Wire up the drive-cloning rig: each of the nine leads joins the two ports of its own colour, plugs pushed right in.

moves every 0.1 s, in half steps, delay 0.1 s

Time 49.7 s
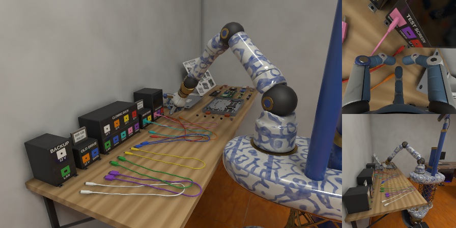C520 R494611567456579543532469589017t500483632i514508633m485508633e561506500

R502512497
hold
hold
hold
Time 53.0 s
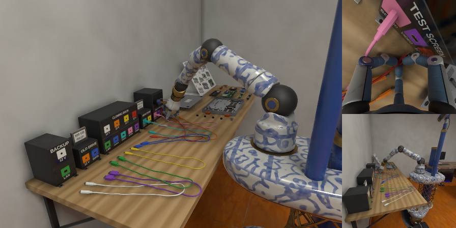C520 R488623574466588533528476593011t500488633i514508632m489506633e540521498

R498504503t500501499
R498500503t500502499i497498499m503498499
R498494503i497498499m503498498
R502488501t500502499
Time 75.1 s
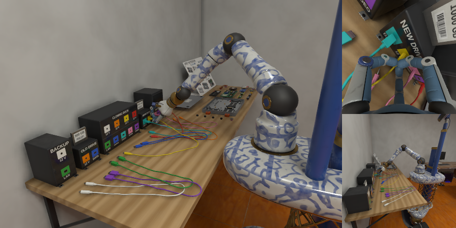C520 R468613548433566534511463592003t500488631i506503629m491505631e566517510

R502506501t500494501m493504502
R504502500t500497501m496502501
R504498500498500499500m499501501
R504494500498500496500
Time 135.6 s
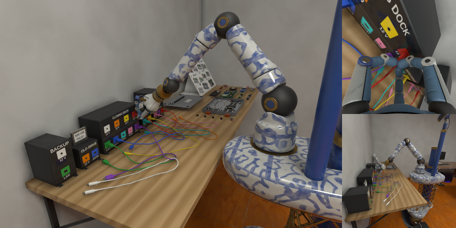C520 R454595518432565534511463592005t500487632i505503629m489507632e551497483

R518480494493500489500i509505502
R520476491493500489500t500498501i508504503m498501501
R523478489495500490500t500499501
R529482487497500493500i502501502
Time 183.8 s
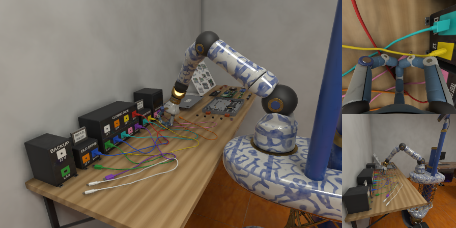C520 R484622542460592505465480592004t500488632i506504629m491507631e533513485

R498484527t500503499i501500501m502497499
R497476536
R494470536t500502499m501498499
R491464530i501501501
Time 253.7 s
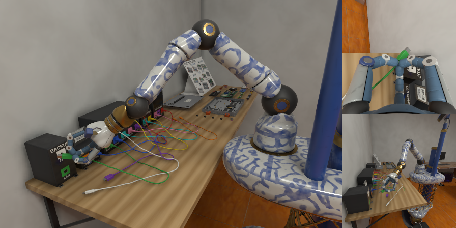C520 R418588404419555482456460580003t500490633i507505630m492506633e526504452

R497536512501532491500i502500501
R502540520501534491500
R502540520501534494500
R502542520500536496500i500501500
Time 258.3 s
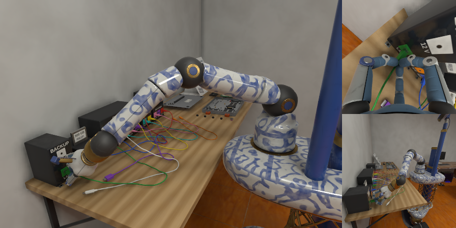C520 R408614421436565541520463591004t500490633i508505631m492506633e510530429

R488504512501486498500
R487504513501490498500
R484504514500492500500
R483504513t500503499i499499500m503497498
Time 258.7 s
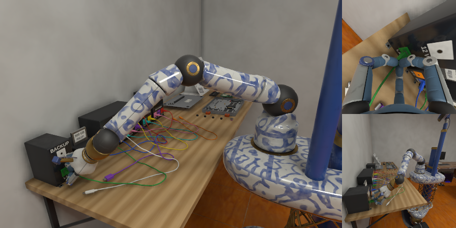C520 R406614422433565535512462592004t500489632i507504631m491506633e510529431

R485504512
R485506512t500504498i498498499m506496497
Ri498498499m506495496
Rt500505498
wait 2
R495506509t500504499i499500500m505496497
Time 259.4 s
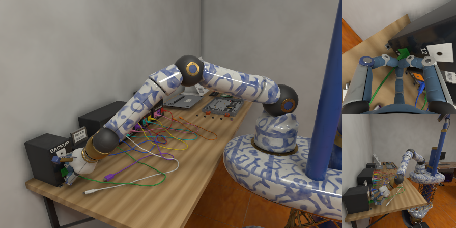C520 R406614422432565534510462592002t500490632i505503629m491507632e510529432

R501504505t500499500i504502502m501498499
R501504505t500494501i508505503m496501501
R501502505t500493501i510506503m494503501
R503498502499500497500t500493501i510506503m493503501
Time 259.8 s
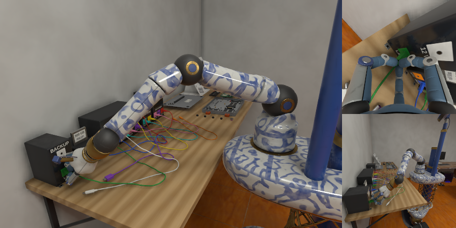C520 R406614422432565535511462592007t500487632i509505630m490506632e510529432

R508490498497500493500i506503501m496502500
R515482495495500490500t500499500i502501500
R518478494494500487500
R521478492493500489500i499500500
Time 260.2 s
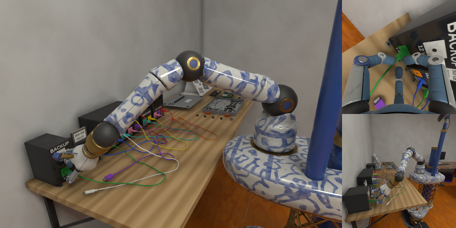C520 R408611421436570533509464593020t500482633i516509632m485509632e511526434

R525480490495500492500
R532478487499500495500
R539478482499498495500
R537472485499488490500t500502499i498498499m503499499
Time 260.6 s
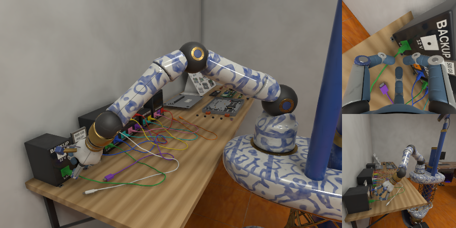C520 R415606417440574531506466594020t500482633i515509632m485509632e514520435

R532466489499476483500t500501500i499499500m501500500
R530474493498472480500t500502499i498499499m502499499
R530486493500470481500t500500501i500500501m499500501
R531494491499468483500
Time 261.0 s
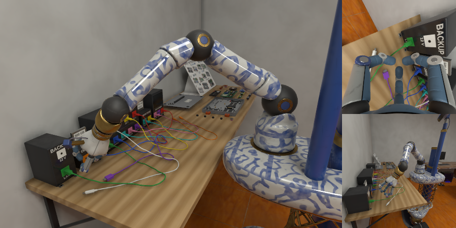C520 R423599414444581520486467593016t500484632i514508632m486508632e519511441

R531502491499466483500
R530510493498466485500
R527518493497466486500
R522526495496466488500
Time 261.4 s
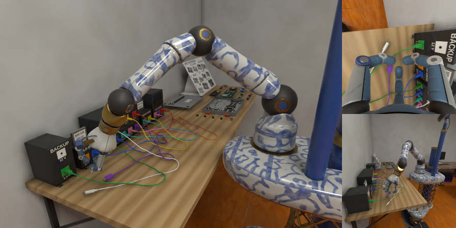C520 R430600411451587506459471586017t500483633i514508633m485508633e522508449

R517534499496466491500
R513540501496466491500
R511542502495468492500
R506534501496474495500
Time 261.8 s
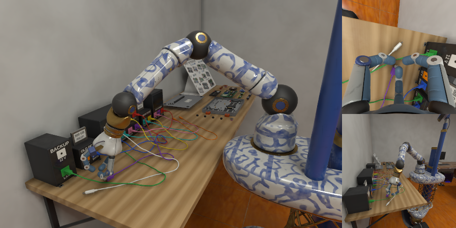C520 R435607409458590492436476573017t500483633i514508633m485508633e520512458

R504522500497482498500
R502512501
hold
hold
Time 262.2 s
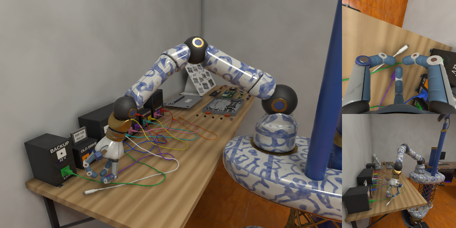C520 R436611409460591486428479566017t500483633i514508633m485508633e519517463

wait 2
R492514502
R484526500501500498500
R478534498
R476536497501498498500
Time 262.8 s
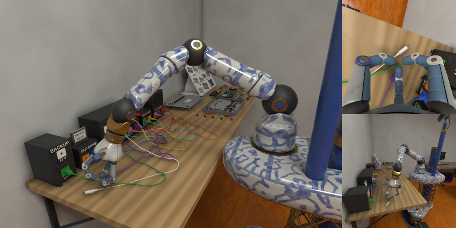C520 R434614408461591486428479566017t500483633i514508633m485508633e517519463

R482530498
R488522500
hold
R497506501
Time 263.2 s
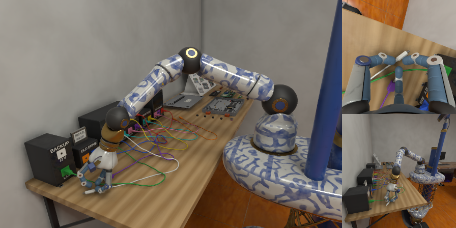C520 R430620407462591486427479565017t500483633i514508633m485508633e514526461

hold
R498502503
hold
hold
hold
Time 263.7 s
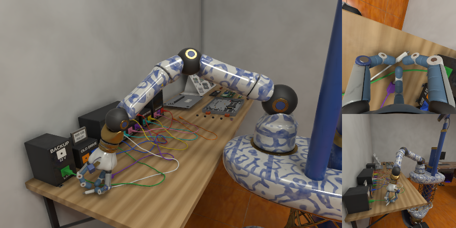C520 R430620407461591486427479565017t500483633i514508633m485508633e513526461

R496510500501504491500
R494516494502506485500
R498514487502498489500
R504506486502490497500
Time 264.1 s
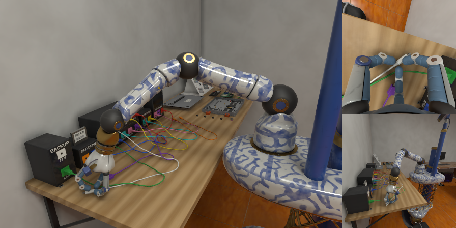C520 R429622406467594488427483567017t500483633i514508633m485509633e512529459

R504506493500492500500
R500510500
hold
R500508504t500500499
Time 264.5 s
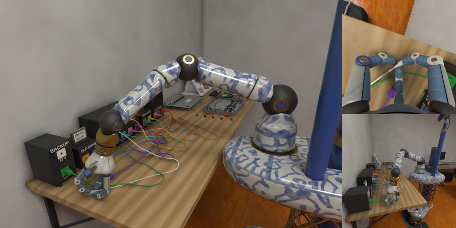C520 R430623404468594487424483563018t500483633i515508632m485509633e511531458

Rt500503499i498499500
Rt500506500i496498501
Rt500505500i496498500
Rt500504500i496497500
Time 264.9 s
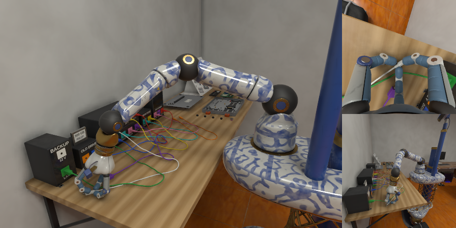C520 R430623404468594487424483563015t500487633i514508633m485509633e511531459

R500510504i496497500
Rt500501499i499499500m503499499
Rt500503498i497498499m506497497
hold
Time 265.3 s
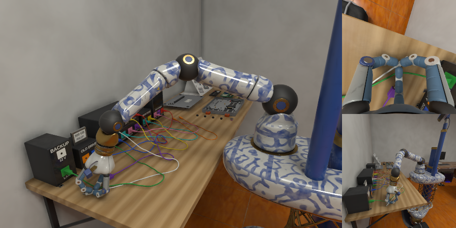C520 R430623405468594487424483563009t500490632i510506630m486508633e511531459

R499508502m505497497
Rt500502499i498499500m505497497
Ri498499500
R499502502
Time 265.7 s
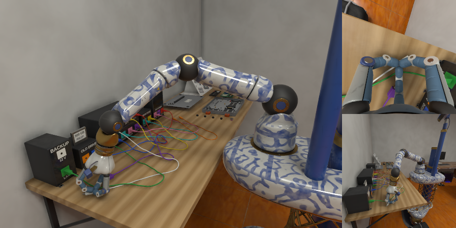C520 R430623405468594487424483563005t500491631i508505629m488508632e511531459

R499496502
R499490502t500503499
R501482503i499499500m505496497
R498476503
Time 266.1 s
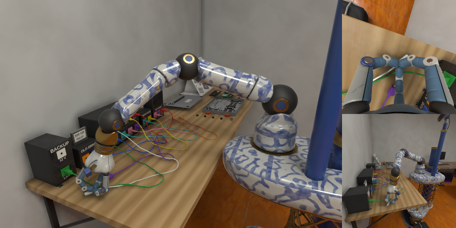C520 R430621404468594487424483563004t500492632i507504629m489507632e511530459

R498472503i498499500
R498472503t500504498
R501476503e503484480
R501488503
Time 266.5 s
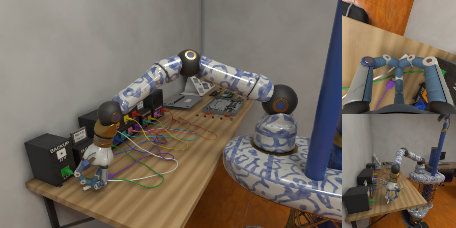C520 R430615405468594487424483563003t500492633i507504630m489507632e512527459

Rt500503498i499499500m503497498
R498502503t500502498i500500501
Ri501500501m502498499
Rt500501499m501498499
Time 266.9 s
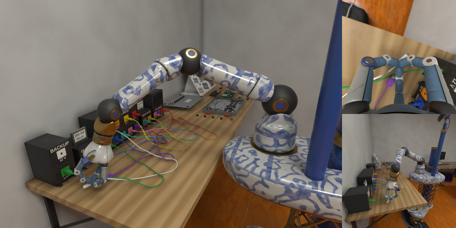C520 R430613405468594487424483563003t500492633i507504630m489507632e513526459

Ri502501501m501499500
hold
Rt500501499
Rm500499499
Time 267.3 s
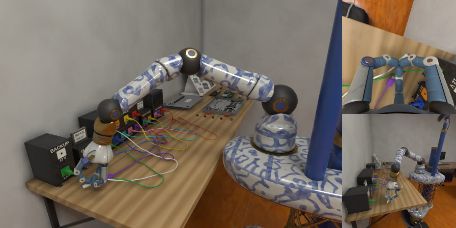C520 R430613405468594487424483563005t500491633i508505631m489507633e513526459

R498502503
R492496502498500511500
R483488497495498520500m501499499
R480482495492498528500i499499500m503499499
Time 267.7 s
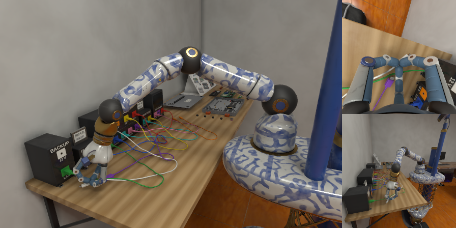C520 R428613404463592486425480563005t500491633i509505631m489507632e513525459

R475478494492500533500t500502499
R473474495492502533500m503498498
R469472493492504533500
R463466487492506528500t500501499m502498498
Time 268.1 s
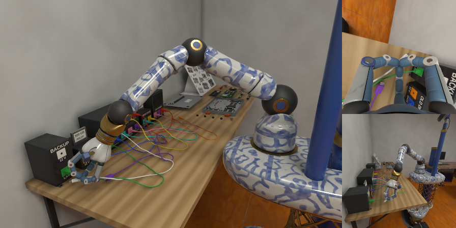C520 R422607402442580481432466566004t500492633i508505631m489507632e517518457

R460458485493510524500m501498499
R455456489493512524500i501501500
R458458488494514522500m501499499
R469462497495520516500t500501500i501501501
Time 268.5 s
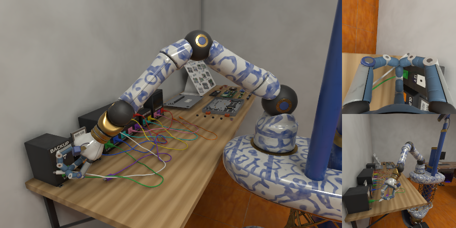C520 R413597399427566482444458572005t500491633i508505631m489507632e519512446

R482472510496526507500
R498484518498530499500t500501499i499500500m501498499
R513494522500534493500t500501499
R518500528500534488500i500499500
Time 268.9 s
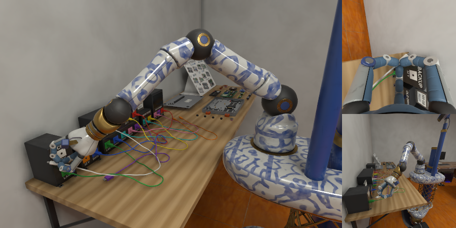C520 R410591401423563496462458582005t500491633i509505632m489507632e519511442

R520500529499534490500m501499499
R517502529499534490500i501500500
R512506531499534490500
R505510534498534492500
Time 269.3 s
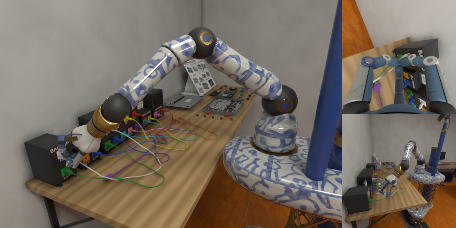C520 R414591408430569515481461590005t500491633i509505632m489507632e520510439

R497510536498532492500
R486516538500526493500i499500500
R476522539500520496500
R477520530498512499500
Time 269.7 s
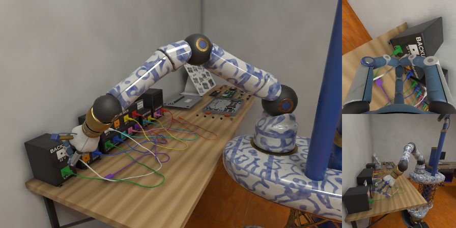C520 R413594415438573529499462593005t500491633i509505632m489507632e517514437

R481512519
R491506511500500500500
R497504505
hold
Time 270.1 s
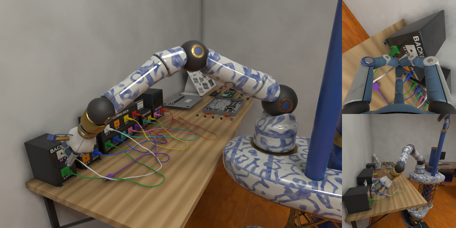C520 R410596419440574531502463593005t500491633i509505632m489507632e514519438

Ri501500500
hold
hold
R493500503503500499500
R486500503i499500500
